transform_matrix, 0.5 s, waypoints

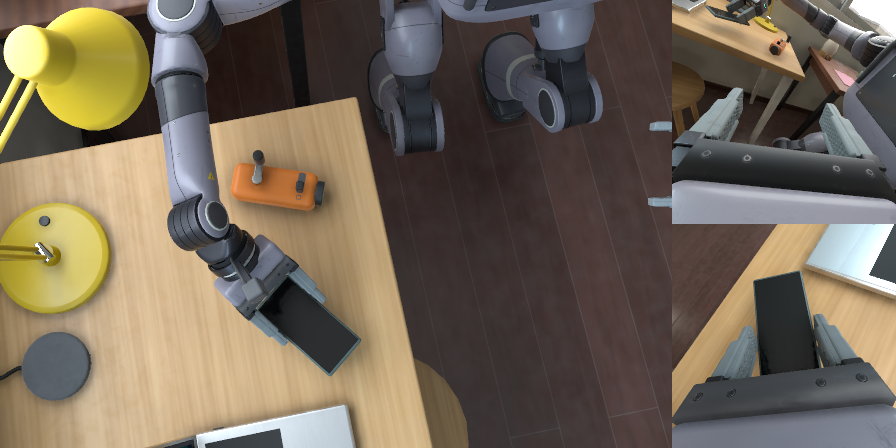R 530 -471 61, 60 46 -65, 60 -80 -1, 69. L 429 69 119, -23 -96 -17, -94 18 28, 94. Camera 628 -432 1105, -20 4 -98, 19 98 0
right matrix: 0.525 0.603 0.601 0.530 0.390 -0.798 0.460 -0.471 0.757 -0.007 -0.654 0.061; gripper: 0.069
left matrix: 0.242 -0.943 -0.230 0.429 -0.221 0.177 -0.959 0.069 0.945 0.283 -0.166 0.119; gripper: 0.094

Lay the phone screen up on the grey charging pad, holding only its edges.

right matrix: 0.653 0.087 0.753 0.551 0.055 -0.996 0.068 -0.657 0.756 -0.003 -0.655 0.078; gripper: 0.059
left matrix: 0.242 -0.943 -0.230 0.429 -0.221 0.177 -0.959 0.069 0.945 0.283 -0.165 0.119
